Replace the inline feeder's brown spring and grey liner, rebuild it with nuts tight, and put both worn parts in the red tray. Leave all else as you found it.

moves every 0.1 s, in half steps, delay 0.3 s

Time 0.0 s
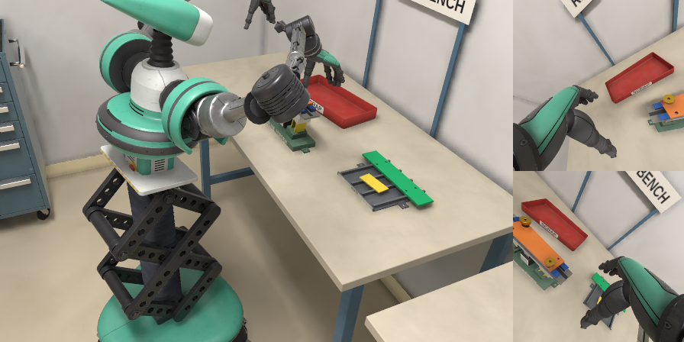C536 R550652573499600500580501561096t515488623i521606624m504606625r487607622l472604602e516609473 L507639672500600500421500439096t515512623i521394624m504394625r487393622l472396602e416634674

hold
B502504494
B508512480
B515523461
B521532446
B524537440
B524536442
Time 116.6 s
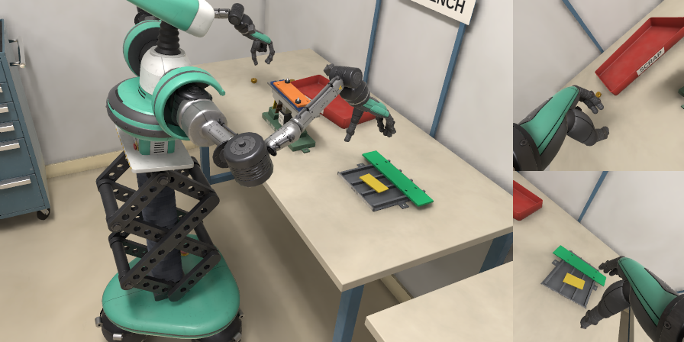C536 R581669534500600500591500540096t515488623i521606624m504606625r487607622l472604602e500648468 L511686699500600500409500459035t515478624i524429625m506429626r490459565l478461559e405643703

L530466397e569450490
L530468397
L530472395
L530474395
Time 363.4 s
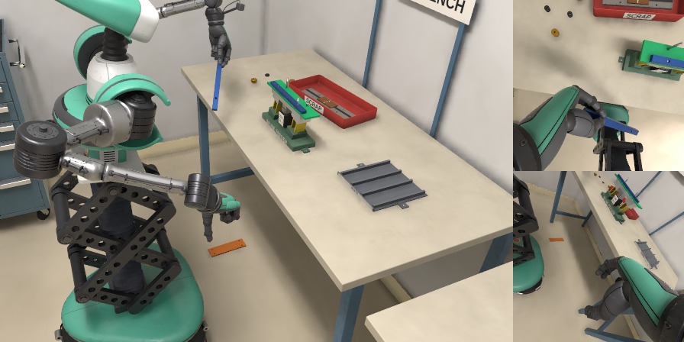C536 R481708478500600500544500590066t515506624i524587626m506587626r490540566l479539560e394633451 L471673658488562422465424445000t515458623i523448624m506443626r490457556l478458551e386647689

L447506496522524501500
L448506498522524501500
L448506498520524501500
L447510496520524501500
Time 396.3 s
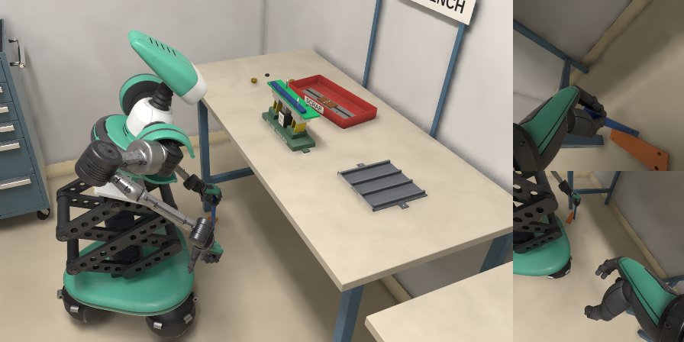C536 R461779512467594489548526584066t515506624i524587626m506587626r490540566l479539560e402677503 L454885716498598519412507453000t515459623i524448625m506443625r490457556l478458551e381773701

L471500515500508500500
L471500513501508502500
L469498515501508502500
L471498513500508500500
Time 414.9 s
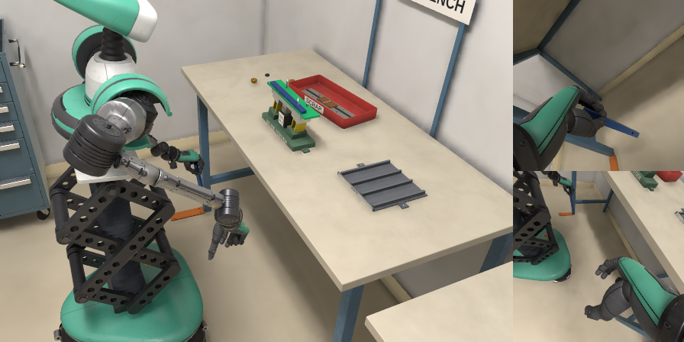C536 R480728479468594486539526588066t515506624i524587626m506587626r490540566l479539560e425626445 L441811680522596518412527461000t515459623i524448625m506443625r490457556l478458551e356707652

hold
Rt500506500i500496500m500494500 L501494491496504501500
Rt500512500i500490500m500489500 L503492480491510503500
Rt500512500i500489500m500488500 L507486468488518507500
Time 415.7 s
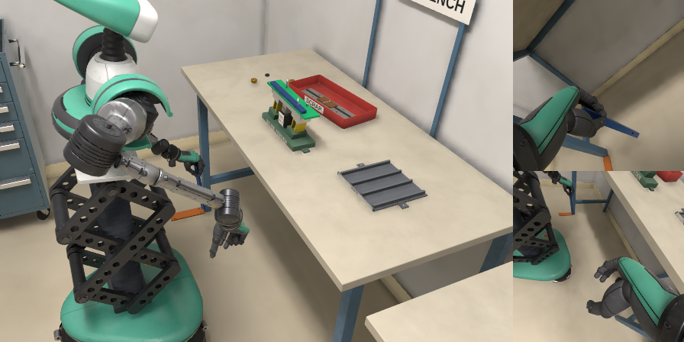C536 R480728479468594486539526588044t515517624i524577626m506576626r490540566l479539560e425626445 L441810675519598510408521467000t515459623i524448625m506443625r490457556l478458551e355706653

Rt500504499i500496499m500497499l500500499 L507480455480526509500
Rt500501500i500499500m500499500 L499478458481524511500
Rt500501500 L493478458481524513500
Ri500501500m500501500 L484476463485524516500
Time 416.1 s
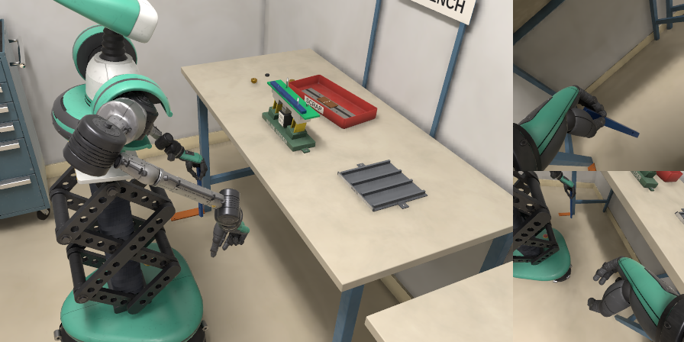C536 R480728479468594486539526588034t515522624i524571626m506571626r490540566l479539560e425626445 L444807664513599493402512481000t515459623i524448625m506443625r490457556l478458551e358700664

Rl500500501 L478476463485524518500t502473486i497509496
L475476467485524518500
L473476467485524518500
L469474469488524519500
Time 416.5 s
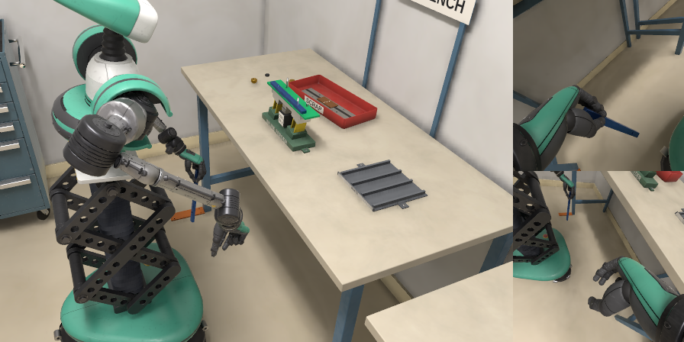C536 R480727479468594486539526588032t515523624i524570625m506570625r490540566l479539559e425626445 L441802655501598480400501497000t515459623i524448625m506443625r490457556l478458551e366690674

L468472471489524521500
L462472478489524523500
L457470482491522522500
L454468485492522524500
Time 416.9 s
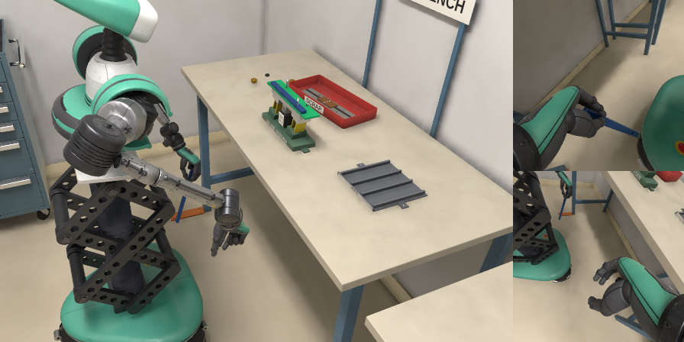C536 R480727479468594486539526588032t515523624i524570625m506570625r490540566l478539560e425626445 L434798648484595472402488514000t515459623i523448625m506443625r490457556l478458551e375680682

L450468486494522524500e512468510
L451468488494522525500e494478507
L449468489494522525500e484486504
L449466493495522527500e480488503
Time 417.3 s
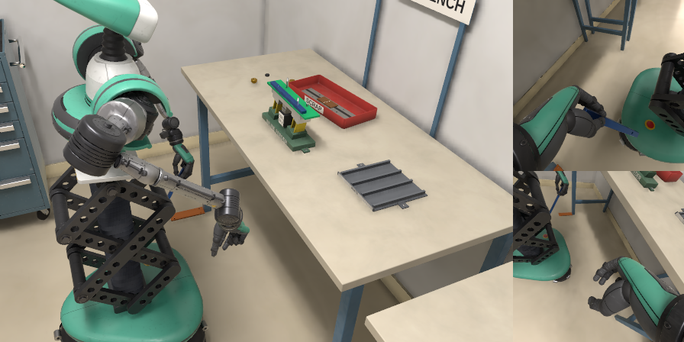C536 R480727479468594486539526588032t515523624i524570625m506570625r490540566l478539560e425626445 L425791644465589470408474530000t515459623i523448625m506443625r490457556l478458551e382671686

L448462498497520527500e477488502
L446460503500518528500e480486503
L447458507501518527500e484484504
L447460507501520527500e482488502
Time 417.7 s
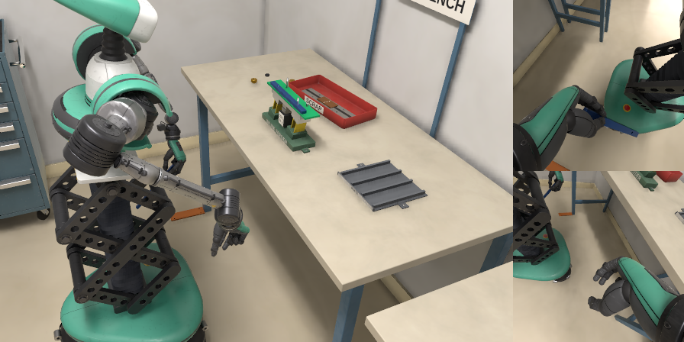C536 R480727479468594486539526588032t515523624i524570625m506570625r490540566l478539560e425626445 L413784643446580474420460544000t515459623i523448625m506443625r490457556l478458551e379668687

L446458509501520527500e478492499
L445456512501518527500e483488500
L445454514504518528500
L450452514504516528500
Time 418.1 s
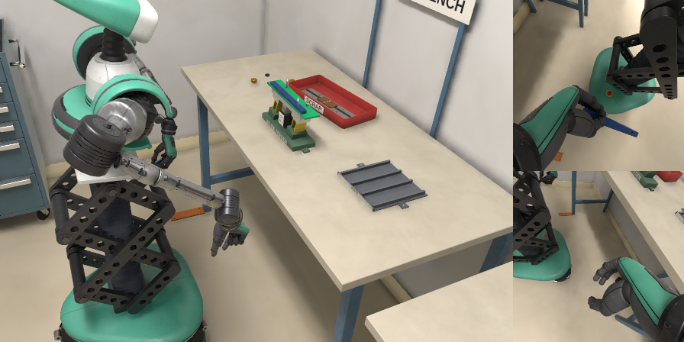C536 R480727479468594486539526588032t515523624i524570625m506570625r490540566l478539560e425626445 L401775644429568483435446554000t515459623i523448625m506443625r490457556l478458551e375664687

L451450518507516530500
L450448521508516529500
L453446522508516529500
L458442524510514528500
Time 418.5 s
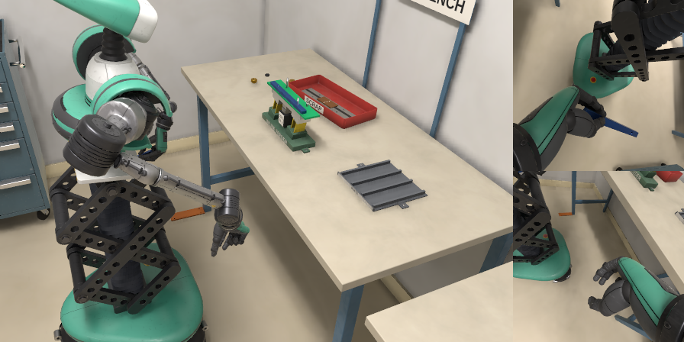C536 R480727479468594486539526588032t515523624i524570625m506570625r490540566l478539560e425626445 L390765647416553493453434559000t515459623i523448625m506443625r490457556l478458551e371661687

R500496500 L469440526513512525500
R503482501501502497500 L500440523517502517500
R508464504502506493500 L537444518522490507500
R512448504503508490500 L561452516523482498500
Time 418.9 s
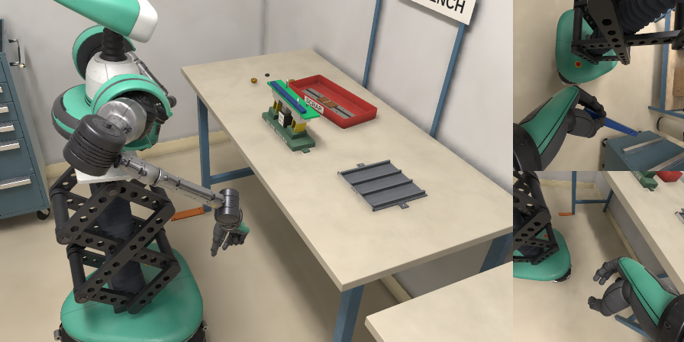C536 R480727479468594486539526588032t515523624i524570625m506570625r490540566l478539560e425626445 L380753653407536506473422557000t515459623i523448625m506443625r490457556l478458551e366659687

R513440506502508489500 L569460513523480492500
R515436505504508488500 L570460511522478490500
R513434506504508488500 L567458509522478490500
R512434504505510490500 L565456508520478491500
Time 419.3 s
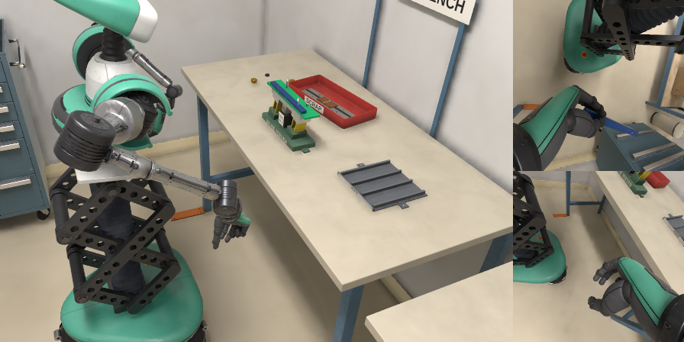C536 R482719479473596489544523587032t515523624i524570625m506570625r490540566l478539560e420624446 L387742657406533504472414543000t515459623i523448625m506443625r490457556l478458551e364656687

R514436503505510490500 L562454507519478489500
R515436505504510488500 L562450507517476489500
R515434505502508489500 L560448508517476489500
R513434506503508490500e467516504 L556448507517476487500
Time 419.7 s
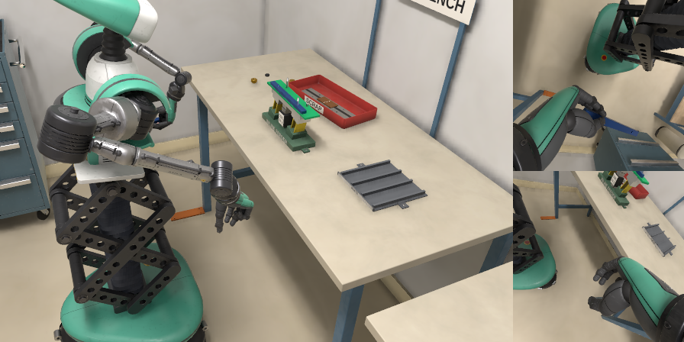C536 R486706481481598493551517584032t515523624i524570625m506570625r490540566l478539560e411622449 L402734658409541495459412524000t515459623i523448625m506443625r490457556l478458551e365654687

R515436505505508490500e469538497 L553444504517476487500
R515436505504510488500e471552491 L550442503517476487500
R515436505504510488500e479554491 L548440504517476487500
R518436508505510490500e492546490 L546440504514476486500
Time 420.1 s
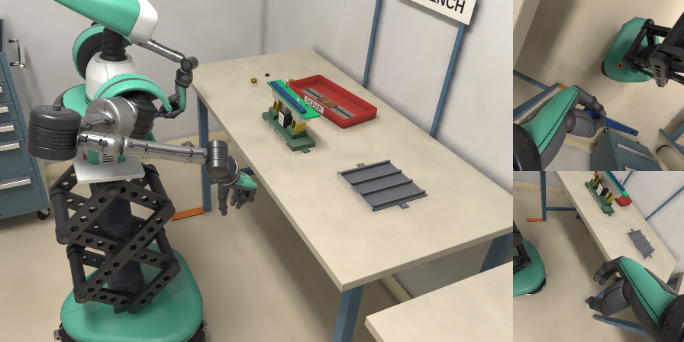C536 R489693482488599496557510581032t515523624i524570625m506570625r490540566l478539560e404622450 L414724659415550485449414505000t515459623i523448625m506443625r490457556l478458551e366652688

R521440511503508490500e504524494 L543440501514476486500
R526444518502508493500e512504493 L540438500512474487500
R531448525502508493500e523490494 L539436501512474487500
R535454532502508495500 L534434500512474485500
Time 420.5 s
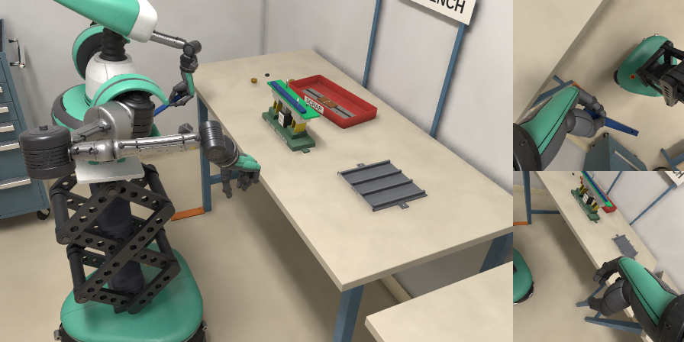C536 R493679484496600499563503577032t515523624i524570625m506570625r490540566l478539560e400632449 L424712660424560477441420486000t515459623i523448625m506443625r490457556l478458551e366650688

R538460535501508497500 L532434499512476485500
R542464538500508500500 L529434498512474485500
R542466540500508500500 L526434497510474486500
R542466540502508499500 L522434496509474484500
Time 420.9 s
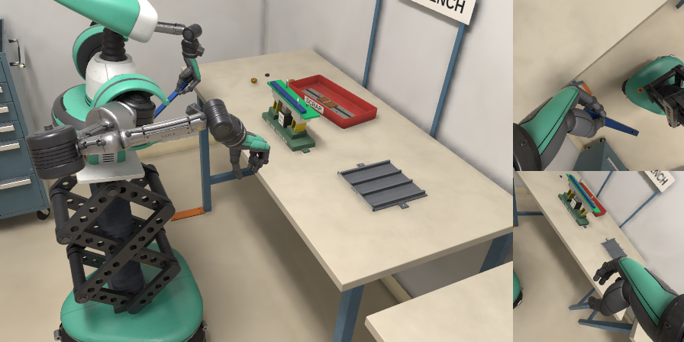C536 R500669489500600500568500574032t515523624i524570625m506570625r490540566l478539560e404631447 L433700660436570470437429468000t515459623i523448625m506443625r490457556l478458551e366648688

R542464538502508499500 L522434496507474485500
R540466539499506498500 L526438497503474486500e507484502
R540466541499506498500 L535446498498472488500
R542466540500508500500 L542462499490472491500
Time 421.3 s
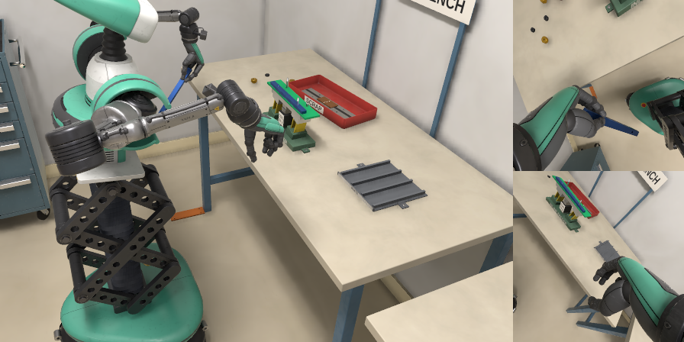C536 R509662497500600500572500570032t515523624i524570625m506570625r490540566l478539560e415627446 L439686659451580465437440451000t515459623i523448625m506443625r490457556l478458551e366646688

R544468539500508500500 L549478501483474495500
R544466539502508499500e539500501 L555486503480476499500e533488503
R542466540502506499500e567506509 L555488503478476499500
R540466541500506500500 L553490504478476499500
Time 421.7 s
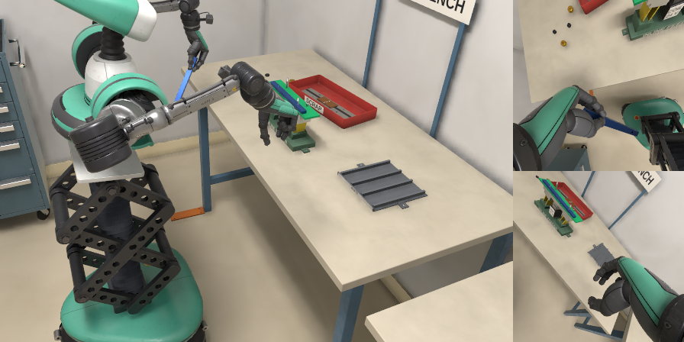C536 R517655506500600500575500566032t515523624i524570625m506570625r490540566l478539560e428624445 L447677658465582454444443441000t515459623i523448625m506443625r490457556l478458551e369643688

R542464540499508498500 L552490502478476499500
R540468541499508498500 L552494502477476500500
R541466542502506499500 L552490502476476498500
R540466545502506499500 L552488502477476496500
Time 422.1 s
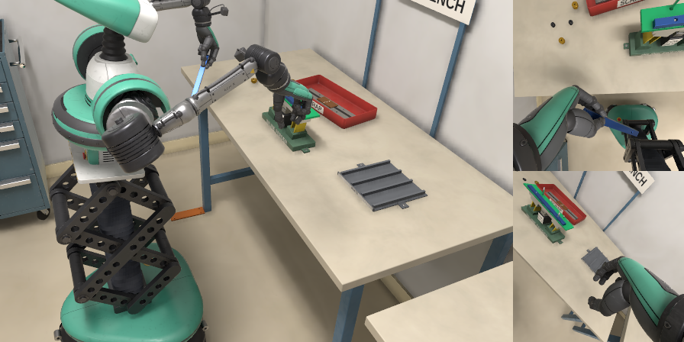C536 R526648514500600500578500562032t515523624i524570625m506570625r490540566l478539560e443625448 L459674658475574437454434441000t515459623i523448625m506443625r490457556l478458551e376640689

R536470544499506498500 L548486502480480492500
R520480531499504498500 L530490500487488494500
R507492512
hold
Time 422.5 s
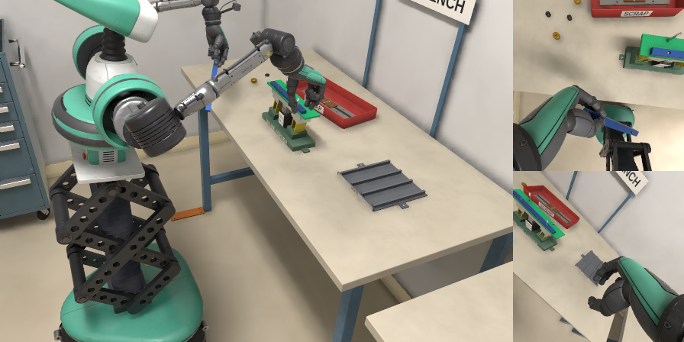C536 R535641522500600500581500558032t515523624i524570625m506570625r490540566l478539560e454619454 L470672658488563423462425445000t515459623i523448625m506443625r490457556l478458551e382640689

Lt501473487i498508497m498526481
hold
hold
R509490524500502500500 L517490500491492493500
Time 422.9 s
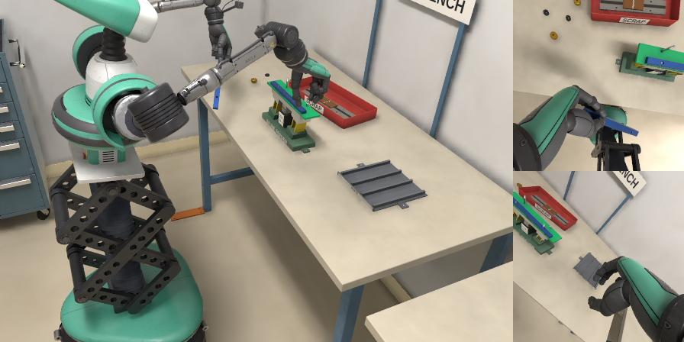C536 R536640525500600500582500557032t515523624i524570625m506570625r490540566l478539560e455613457 L473671658491560420463424447000t515459623i523448625m506443625r490457556l478458551e384640689

R520484548500504500500 L533482496482486485500
R523484562500506500500 L542478497478482480500
R518486566 L542480497480482480500
R513488565502504499500 L541478496480482480500
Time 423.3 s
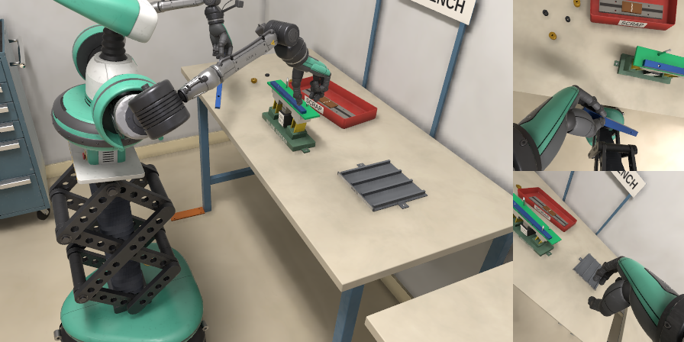C536 R538639528501600500583500556032t515523624i524570625m506570625r490540566l478539560e456612458 L475670658496557418462424448000t515459623i523447625m506443625r490457556l478458551e383640689

R513490564502506499500 L540478494480484480500
R513490564502506499500 L540478492480484480500
R512490566500504500500 L542478493480482480500
R512490566500504500500e530488547 L542478493480482480500
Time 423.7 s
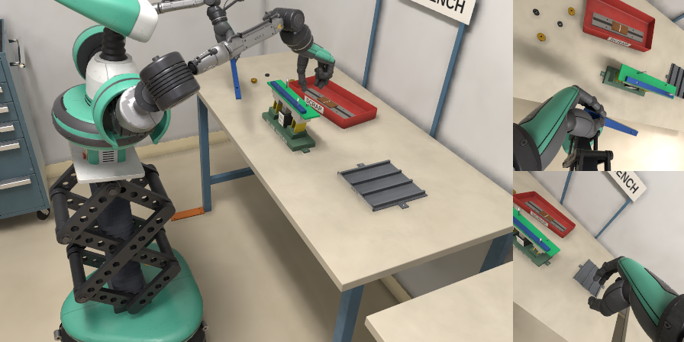C536 R541636541500600500585500553032t515523624i524570625m506570625r490540566l478539560e460602469 L485665657514544412457422454000t515459623i523448625m506443625r490457556l478458551e383641689

R512490566500504500500e538502539 L546480492480482480500
R513492564502504499500e540508539 L558478485482484481500
R513490564502504499500e537506542 L573478479486488484500
R513490564502506499500e538508546 L582478474490492489500
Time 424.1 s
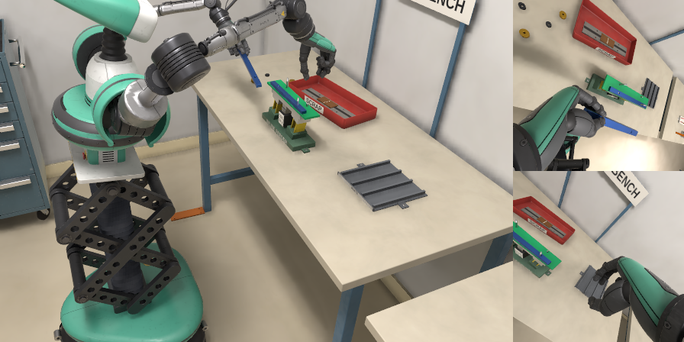C536 R544634555500600499586500550032t515523624i524570625m506570625r490540566l478539560e464597480 L494660655530529409451423459000t515459623i523448625m506443625r490457556l478458551e383643689

R513490564e539510548 L588480472
R511492564500504500500e538512550 L589484469
R511492564500504500500e535514553 L589484469
R511490560499504498500e534518551 L575486472
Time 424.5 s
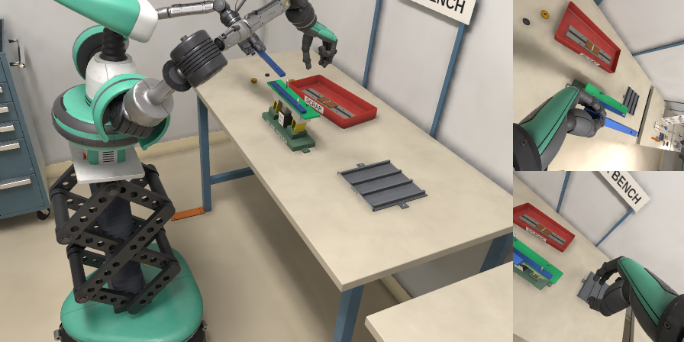C536 R547632568500600500588500547032t515523624i524570625m506570625r490540566l478539560e473598489 L510656651539517410446424462000t515459623i523448625m506443625r490457556l478458551e391643688

R509492559499504498500e543538548 L560488478
R506492551e560570542 L540490487
R507498530503504501500e559578532 L523494492
R507498508e535554515 L513496495
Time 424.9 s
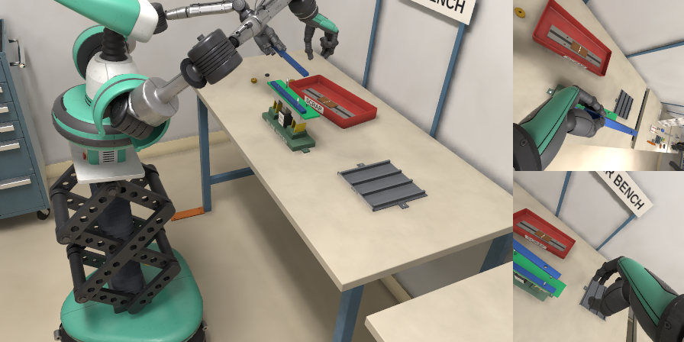C536 R549630581501600499589500545032t515523624i524570625m506570625r490540566l478539560e480601500 L527653645539517410447424462000t515459623i523447625m506443625r490457556l478458551e409641684

L509496495
hold
L499498498
hold
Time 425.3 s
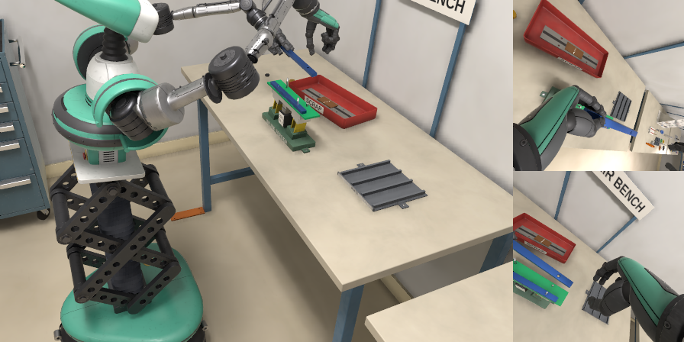C536 R551630587500600500590500543032t515523624i524570625m506570625r490540566l478539560e490614507 L532652644539518410447424462000t515459623i523448625m506443625r490457556l478458551e415640681

hold
hold
R501496480
R500492460500502500500
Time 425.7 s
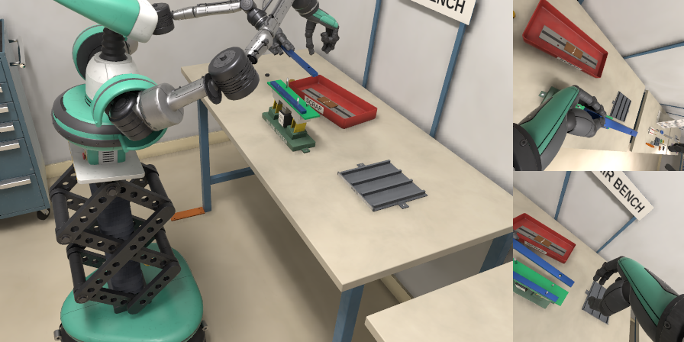C536 R550630587500600500590500543032t515523624i524570625m506570625r490540566l478539560e490614507 L532652644539518410447425462000t515459623i523448625m506443625r490457556l478458551e416640680

R501490434
R502488414
R504486401
R503486399500502500500
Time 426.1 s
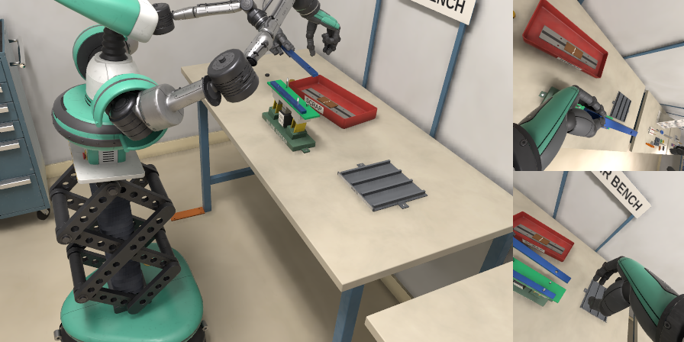C536 R551629582500600500591500542032t515523624i524570625m506570625r490540566l478539560e490614504 L532652644539518410447425462000t515459623i523448625m506443625r490457556l478458551e415640680

R503486399e483520436 L500498500
R504486401e484520444
R505486402e481516449
R504488411498502501500e482514458
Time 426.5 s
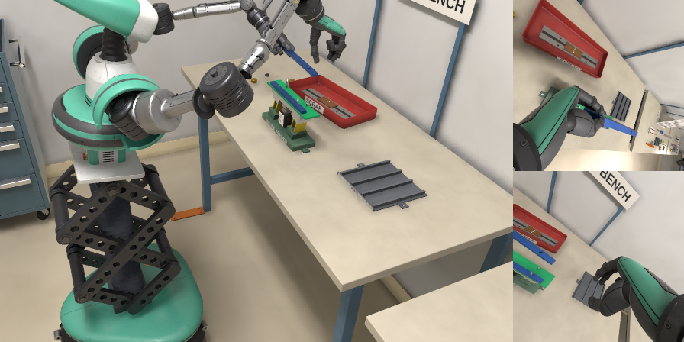C536 R551627562500600501591499541032t515523624i524570625m506570625r490540566l478539560e487616490 L532652644539518410447425462000t515459623i523448625m506443625r490457556l478458551e415640680

R502490431
R502492452
R500494472
R499498485
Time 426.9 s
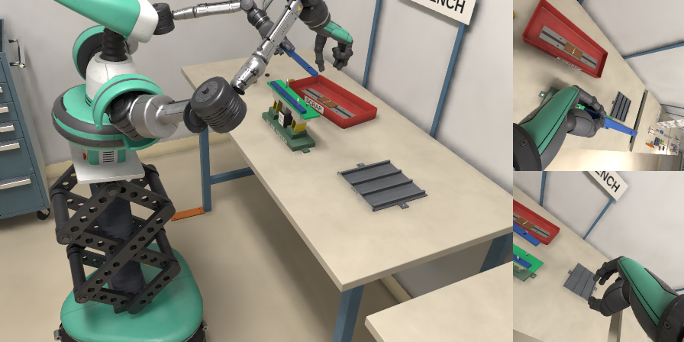C536 R552624543500600500591500541032t515523624i524570625m506570625r490540566l478539560e483620479 L532652644539518410447425462000t515459623i523448625m506443625r490457556l478458551e416640680

hold
R499500498
hold
hold
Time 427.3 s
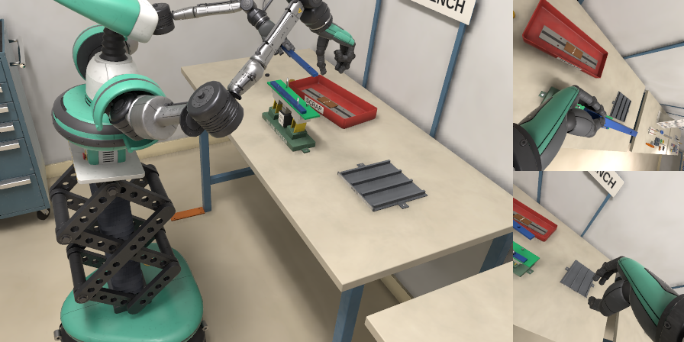C536 R553623537500600500591500541032t515523624i524570625m506570625r490540566l478539560e482621476 L532652644539518410447425462000t515459623i523448625m506443625r490457556l478458551e416640680

R494506483
R489514464
R483524436
R476530417
R472534406
R472536406
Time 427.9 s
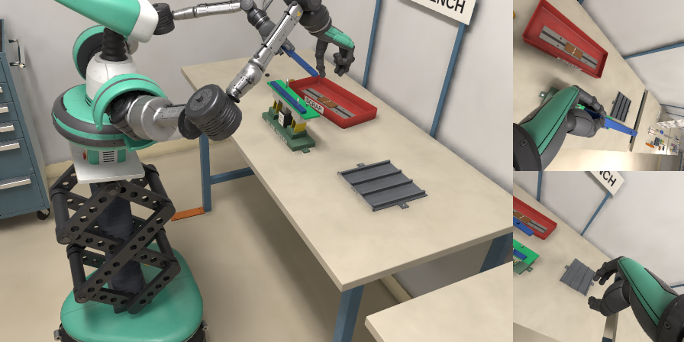C536 R552625534500600500591500541032t515523624i524570625m506570625r490540566l478539560e480623473 L532652644539518410447424462000t515459623i523448625m506443625r490457556l478458551e416640680

R474536407
R475534415
R480526433
R487518454
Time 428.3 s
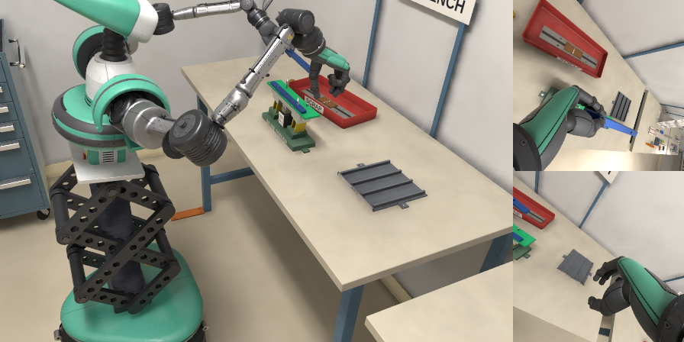C536 R547632516500600500591500541032t515523624i524570625m506570625r490540566l478539560e472632460 L532652644539518410447425462000t515459623i523448625m506443625r490457556l478458551e416640680

R492508473
R494504485
Lt500473486
R499500498
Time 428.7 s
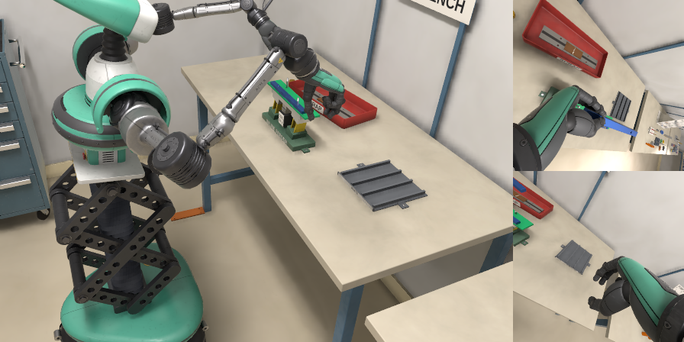C536 R543638502500600500591500541032t515523624i524570625m506570625r490540566l478539560e465640453 L532652644539518410447425462000t515459623i523448625m506443625r490457556l478458551e416640680

hold
hold
hold
hold
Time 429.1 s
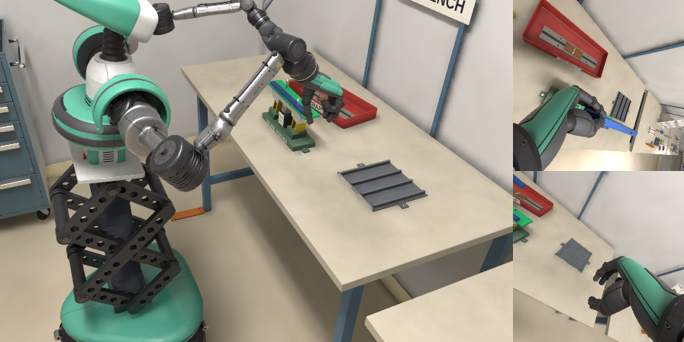C536 R542638500500600500591500541032t515523624i524570625m506570625r490540566l478539560e464641453 L532652644539518410447425462000t515459623i523448625m506443625r490457556l478458551e416640680

hold
R499498498
R499498496
R498500494500502500500
R497500492
R499500492500502500500
R499498492500502500500
R499500492
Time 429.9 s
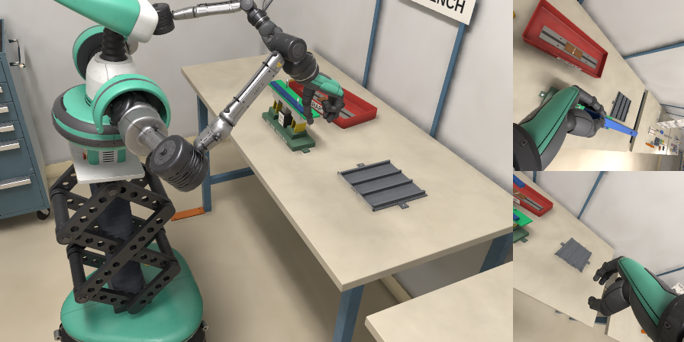C536 R542638499500600500592500540032t515523624i524570625m506570625r490540566l478539560e464641453 L532652644539518410447425462000t515459623i523448625m506443625r490457556l478458551e416640680

R498500490502504499500
R498502488
R498502488501504502500
R498502490501504502500
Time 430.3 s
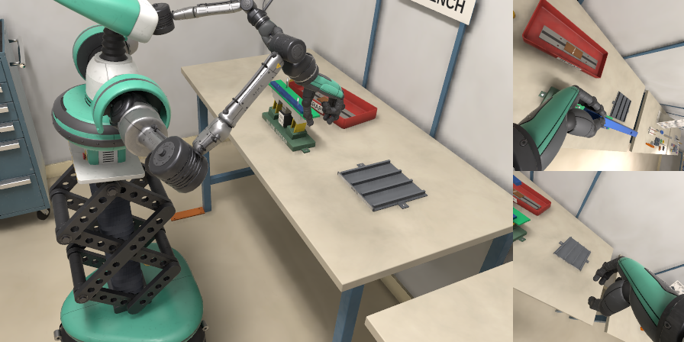C536 R542638497500600500592500539032t515523624i524570625m506570625r490540566l478539560e464641452 L532652644539518410447425462000t515459623i523448625m506443625r490457556l478458551e416640680

R498502490
R498504490503502501500
R498506490503502501500
R499506492503502501500
